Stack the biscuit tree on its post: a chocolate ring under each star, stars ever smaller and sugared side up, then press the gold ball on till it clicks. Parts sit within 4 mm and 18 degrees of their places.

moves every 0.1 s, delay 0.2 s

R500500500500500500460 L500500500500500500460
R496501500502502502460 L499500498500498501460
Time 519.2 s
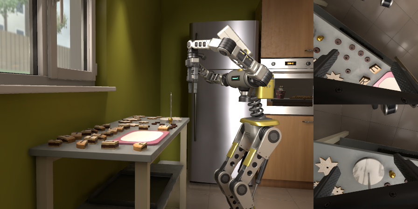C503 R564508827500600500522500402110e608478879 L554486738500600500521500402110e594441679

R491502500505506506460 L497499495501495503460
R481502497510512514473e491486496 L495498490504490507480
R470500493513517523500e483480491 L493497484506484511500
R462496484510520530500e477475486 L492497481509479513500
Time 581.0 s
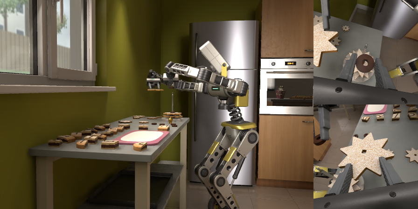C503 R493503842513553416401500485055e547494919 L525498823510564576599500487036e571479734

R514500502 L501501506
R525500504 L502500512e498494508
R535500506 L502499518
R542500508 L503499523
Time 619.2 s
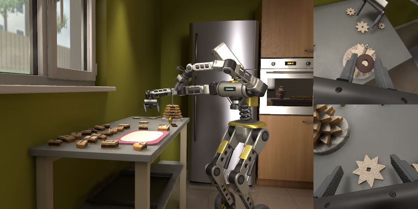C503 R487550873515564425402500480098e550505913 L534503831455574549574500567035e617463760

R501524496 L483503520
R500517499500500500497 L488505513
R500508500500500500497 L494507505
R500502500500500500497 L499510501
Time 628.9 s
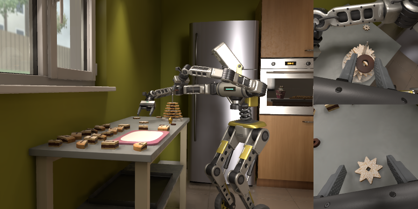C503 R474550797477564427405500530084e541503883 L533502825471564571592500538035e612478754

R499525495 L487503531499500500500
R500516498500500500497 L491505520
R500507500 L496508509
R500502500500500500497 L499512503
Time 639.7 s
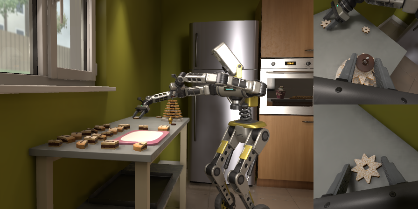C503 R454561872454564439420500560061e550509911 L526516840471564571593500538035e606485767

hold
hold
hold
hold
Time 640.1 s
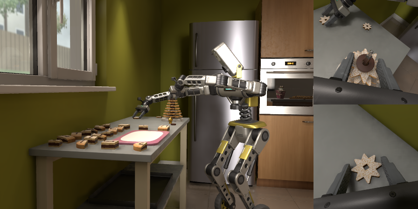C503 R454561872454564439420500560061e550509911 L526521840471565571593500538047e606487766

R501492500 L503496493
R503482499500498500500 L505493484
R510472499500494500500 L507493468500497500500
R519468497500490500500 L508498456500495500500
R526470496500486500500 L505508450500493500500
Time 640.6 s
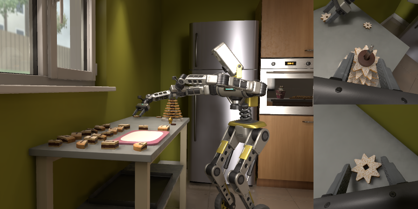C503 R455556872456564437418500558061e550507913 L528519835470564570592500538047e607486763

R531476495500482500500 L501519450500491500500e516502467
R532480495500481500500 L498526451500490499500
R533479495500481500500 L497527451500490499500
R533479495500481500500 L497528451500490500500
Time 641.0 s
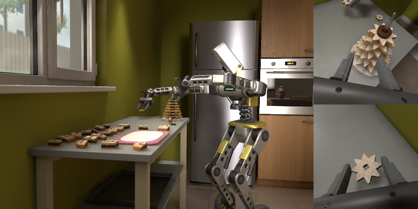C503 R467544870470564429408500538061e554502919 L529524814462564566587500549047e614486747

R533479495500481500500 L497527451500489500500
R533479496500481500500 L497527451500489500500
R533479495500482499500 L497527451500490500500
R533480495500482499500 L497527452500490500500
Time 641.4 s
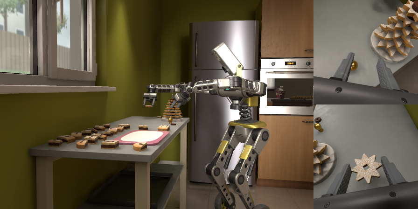C503 R481535868491564424401499511061e557500923 L528535793452564560578500562047e620491736

R533480495500481500500 L498525455500490500500
R532479496500481500500 L498519465500492500500
R532479496500481499500 L499513477500495500500
R533479496500481499500 L499506490
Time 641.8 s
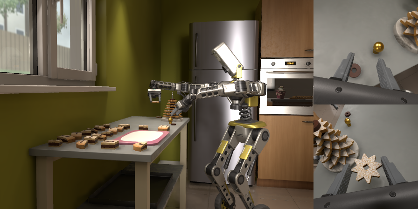C503 R496526866512565425401499484061e558499925 L527546773444564552568500573047e626497729

R533480495500481500500
R533479496500482500500
R532480496500482499500
R532480496500481499500e499494497
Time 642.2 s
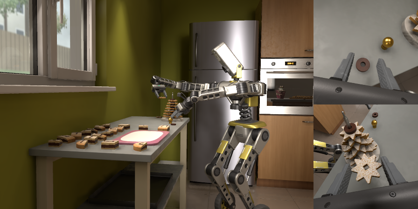C503 R510517864532565431410500457061e558497925 L526549769443564551566500575047e628500728

R532480495500481500500e497492496
R532479496500482500500
R530481497500483500500
R522486498500487500500
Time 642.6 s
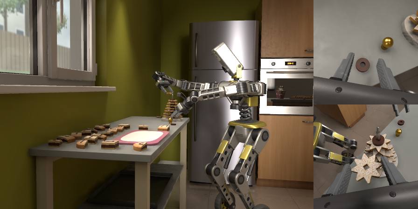C503 R524508862550565443425500434061e558495924 L526549769443564551566500575047e628500728

R514491498500492499500
R507495499499496499500
hold
hold
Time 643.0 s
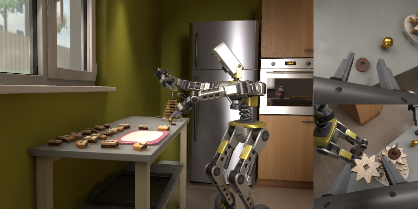C503 R532503861559565452437500423061e557493923 L526549769443564551566500575047e628500728

hold
R499500494 L499505501
R498500486 L497512502
R496500474 L495521504
R494500464500499500500 L495527505499500500497
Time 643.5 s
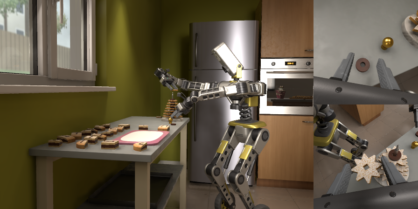C503 R532503861560564452437500422061e557493922 L526549769443564551566500575047e627500728

R493500460 L497524503
R494501461 L499517501500500500497
R495503471e491493481
R497505482e495496489 L500502500500499500497
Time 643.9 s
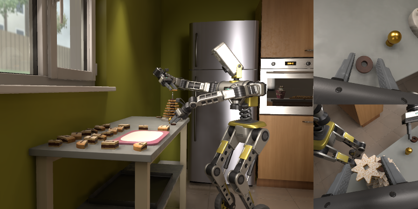C503 R530503847560564453438500421061e551492914 L524559771443565550566500575044e625506731

R499507492
R499510497 L500500500500500500497
R499511500
R500511501 L500500500500500500497
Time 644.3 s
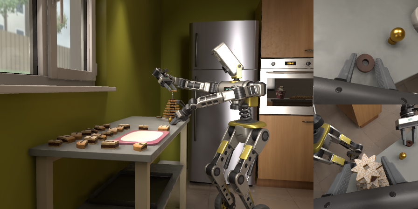C503 R529505838560564452438500421061e548490908 L524561771442564550566500575038e625507731

R501512501
R500512500
R500514500
R500517500
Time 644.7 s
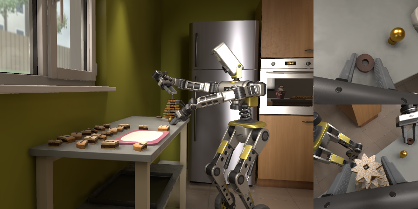C503 R529510838560564452438500422061e549492909 L524561771442564550566500575036e625507731

R500517500
R500514500500500499511
R500508500
hold
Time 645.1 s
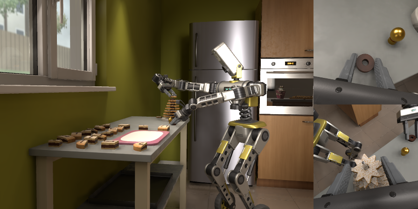C503 R528516838560564452438500422061e549495910 L524561771442564550566500575036e625507731

hold
R500500500
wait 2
R494496505 L500493501
R487493512500501500497 L500484502
R480494524500504501500 L501472508500502500500
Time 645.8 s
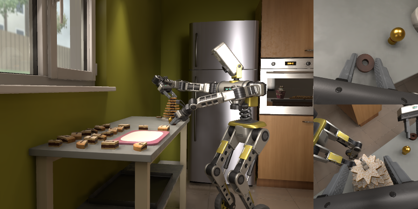C503 R528518838561564452438500422072e549495910 L524561771442564550566500575036e625507731

R475499535501508502497 L502464517500504500500
R476510543502513502500 L503461528500507500500e495473505
R480521544502516502497 L505464535500509500500e493475508
R483528545502517502500 L505466538500509500500e492480510
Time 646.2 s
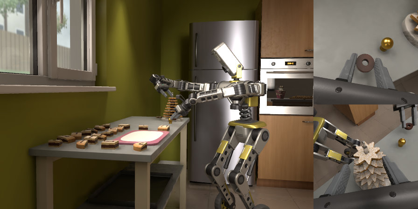C503 R520516847557565449433500426066e550495912 L525550774444564552568500574036e625501730

R484529544503517502497 L505467538500509500500
R485529544503517502500 L505466538500509500500
R485529544503517502500 L506466539500509500500
R484529545503517502500 L505466539500509500500
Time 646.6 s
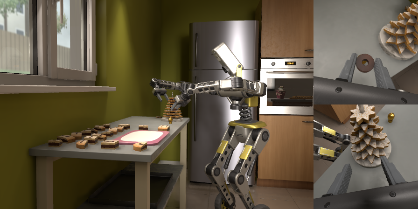C503 R513527867541568439417500444060e558498924 L527535790451564558577500564036e622491735

R484529545504517501500 L505466538500509500500
R484529544504517501500 L505467537501509500500
R485527541503516501500 L505467537501509500500
R489520532503513501500 L505468536500509500500
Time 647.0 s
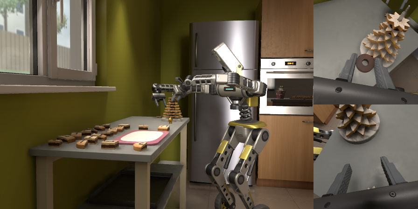C503 R506539886523572434406500467060e565501932 L529520807459565564585501553036e618484742

R493513521502509501500 L504470534500509500500
R496507510 L503477525500506500500
L502486516500504500500
L501493508
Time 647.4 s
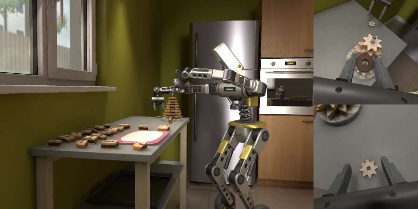C503 R501548900509574434401500486060e568501935 L531507822468565569591500541036e613479752

hold
hold
hold
R501505497 L498500505
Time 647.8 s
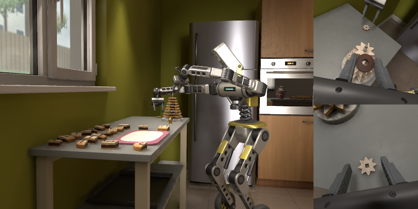C503 R501549901509574434401500487060e568501934 L532503827471565570593500538036e612477756

R502511495 L495500513
R502521493 L490500523
R502527492500500499497 L487501529
R502524494 L489503526501500500500
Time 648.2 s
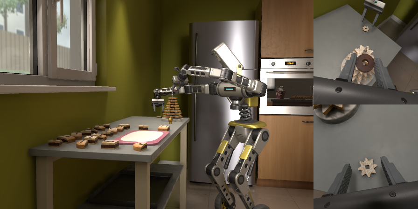C503 R501552900509574434401500487060e568502935 L531503830471565571593500538036e611478758

R501516498500500500497 L493505517
R500507500500500501497 L497508508
R500502500500500500497 L499511503
R500500500500500500497 L499513500
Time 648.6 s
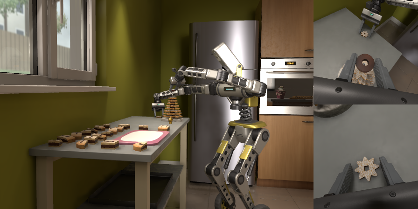C503 R502561897509574434401500487054e567503934 L527504840471564571593500538036e607480769

R500500500500500500497 L499513499
R500500500500500500497 L500513500
R500500500500500500497 L501513500
L500514499
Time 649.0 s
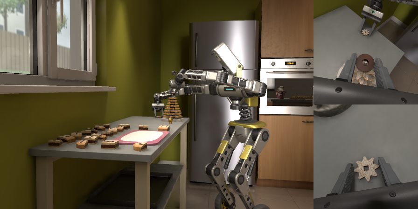C503 R502561898509574434401500487050e567503934 L526510840471564571593500538036e606482768

R500500500500500500497 L500514500500500500511
L500509500
hold
hold
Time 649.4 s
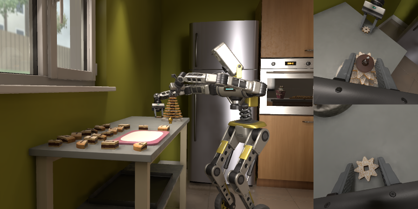C503 R502561897509574434401500487049e567503934 L527515840471564571593500538047e606485767

L500500500
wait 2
R500491499 L502497494
R499481496500501500500 L505494486500499500500
R496468488500503500500 L507495472500497500500
R492459478500505500500 L506501462500495500497
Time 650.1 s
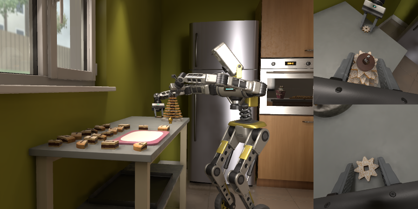C503 R502560897509574434401500487049e567503934 L527515839471564571593500538047e606485766

R489458469500507500500 L501514458500491500500
R488461463500508500500 L496527460500489500500
R490462460500509500500 L493534462500488500500
R494461460500509500500 L492536462500487500500
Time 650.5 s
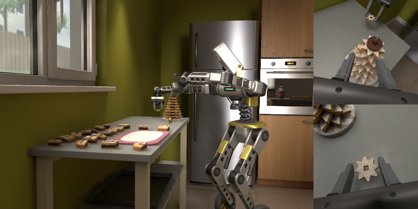C503 R499544889504574433400500494049e568501934 L529516825465564568589500546044e611484752

R502460463500509500500 L492536463500487500500
R509460464500510500500 L492536463500487499500
R517461467499510500500 L492535464499487499500
R523462469499509500500 L493532467499488500500
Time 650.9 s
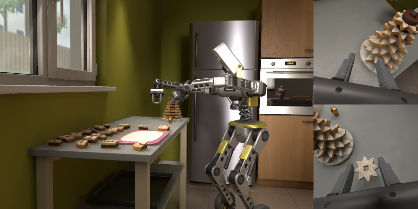C503 R496528872496575434400500507049e566500932 L525531808453564561579500561044e616489743

R526463472500509500500 L495525475500491500500
R526466473500508500500 L496516484500495500500
R521474480499506499500 L498507492
R514484487499504499500 L500502498500499500500
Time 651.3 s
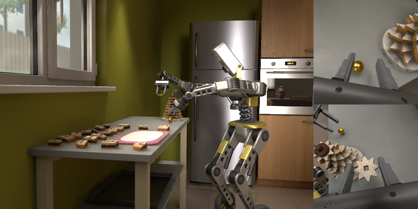C503 R505511858486575435402499521049e567498933 L522545795444564552568500574044e618494738

R507492494 L500500500
hold
R499500500500500500500
hold
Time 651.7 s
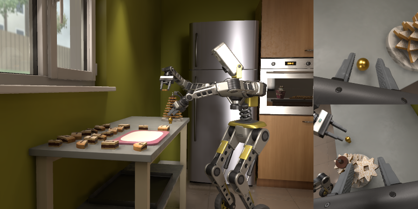C503 R512503852482574436404500527049e566497933 L522547793442564551566500575044e618495738

R500500500 L500501500
R504500497 L498505501
R509500492 L497510503
R515501484 L495518504
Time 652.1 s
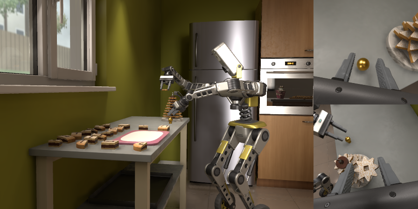C503 R512503852482574436404500527049e566497932 L522547793442564551566500575044e618495738

R522501477 L495524504499500500497
R525500473 L496522504
R525500475 L498515501
R519502481 L500507500500500500497
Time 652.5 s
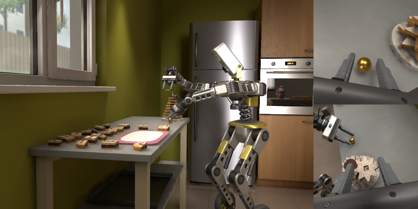C503 R518503845482574436404500527049e565497932 L520554794443564551566500575044e616500740

R511505488
R505508495 L500500500500500500497
R502510499
R500511500 L500500500500500500497
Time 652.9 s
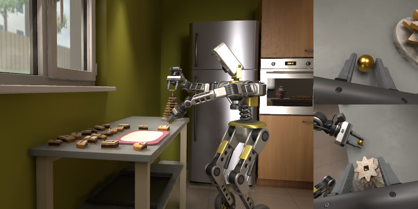C503 R526504837482574436404500527049e563497930 L520558795443564551566500575038e616503741

R500512500
R500511500 L500500500500500500497
R500511501
R500510500 L500500500500500500497
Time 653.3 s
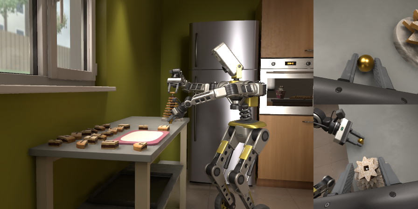C503 R527509837482574436404500527049e565497931 L520558795443564550566500575032e616503741

R500509500500500500511
R500506500
hold
hold
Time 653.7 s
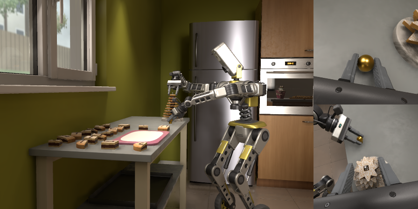C503 R527513837482574436404500527060e566498933 L520558795443564550566500575031e616503741

hold
hold
R500495503 L500493501500500500490e499491500
R500489508 L501485502500500500490
R496480515 L502472506500502500490
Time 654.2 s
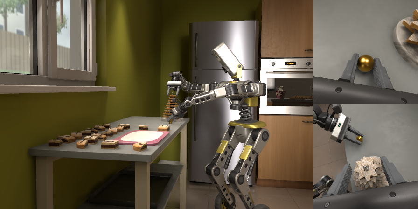C503 R527514837482574436404500527060e566498933 L520558795443564550566500575031e616503741

R490473521 L504463510500503500500
R481471524 L508458518500505500500
R474476525 L510458524500506500500
R470490525 L511459527500506500500
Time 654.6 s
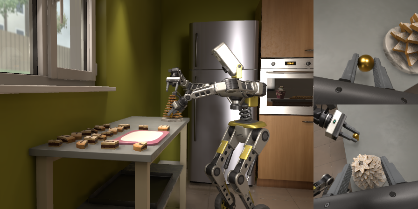C503 R524504844482574436404500527060e567498934 L521545798444564552568500573030e616495741

R469504525 L511460528500507500500
R471516524 L512460528500507500500
R474522521 L511460528500507500500
R482520515 L511460528500507500500
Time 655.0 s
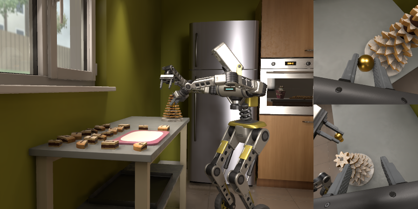C503 R511501855482574435404500527060e566497933 L526527809449565557575500566030e617484743

R489513509 L511460527501507500500
R495505504 L511461525501506500500
R498502501 L510464524500506500500
L508474518500504500500
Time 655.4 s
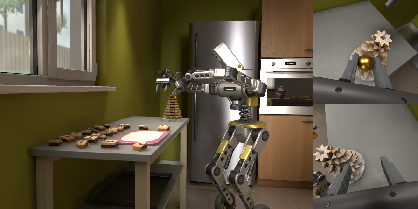C503 R504509861482574435404500527060e567498934 L531510821455564562581500558030e616476748

R500500500 L505483512500503500500
L502492505
hold
hold
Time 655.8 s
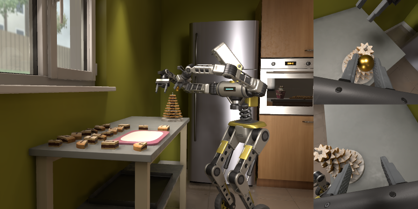C503 R504509861482574436404500527060e567498934 L534500828459565565585500553030e616471752

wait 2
L496500505
L492500512
L487500522
L483501527
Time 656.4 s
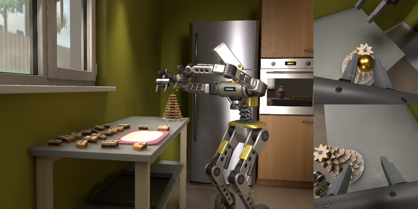C503 R504509861482574436404500527060e567498934 L533500829459564565585500553030e615471753

L484503524
L489504516
L495505507
L498506502501499500500
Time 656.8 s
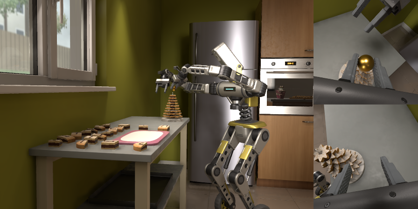C503 R504509861482574436404500527060e567498934 L527500839459565565585500553030e610473765

L500507500
L500507500
L500506500
L500505500
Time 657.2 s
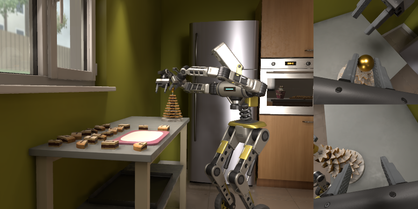C503 R504509861482574436404500527060e567498934 L526503841459564565584500554030e609475766

hold
hold
hold
L500504500
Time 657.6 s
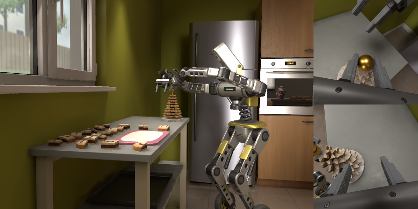C503 R504509861482574436404500527060e567498934 L526505841459564565584500554030e609476766

L500507500
L500509500
L500510500
L500514500
